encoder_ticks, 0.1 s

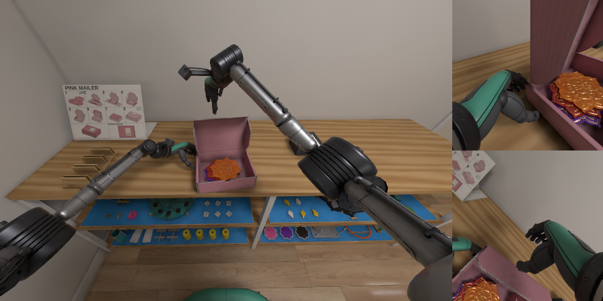R joints 75 1 -46 66 27 -75 27, 669 54 293, 20 5 -98, 94 29 20, 60, tips 15 9 124, 21 85 126, 4 84 125, -13 85 122, -27 87 109. L joints 47 34 -44 66 88 -43 -5, 620 145 42, -7 -57 -82, -96 25 -9, 63, tips 15 -8 125, 21 -86 126, 4 -86 125, -12 -86 121, -27 -89 109. Torso joints 285. Base. Head 0 37. Camera 123 0 547, 74 0 -67, 0 -100 0
2904,2059,1528,2803,2352,1200,2359,60,15,9,124,21,85,126,4,84,125,-13,85,122,-27,87,109,2579,2436,1545,2795,3046,1556,1994,63,15,-8,125,21,-86,126,4,-86,125,-12,-86,121,-27,-89,109,285,0,0,2048,2049,2471

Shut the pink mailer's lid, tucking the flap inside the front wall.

2904,2059,1528,2803,2352,1201,2359,60,15,10,124,21,85,126,4,84,125,-13,85,122,-27,87,110,2578,2438,1545,2800,3044,1556,1998,62,15,-8,125,21,-87,125,4,-86,125,-12,-86,121,-27,-89,109,285,0,0,2048,2049,2471
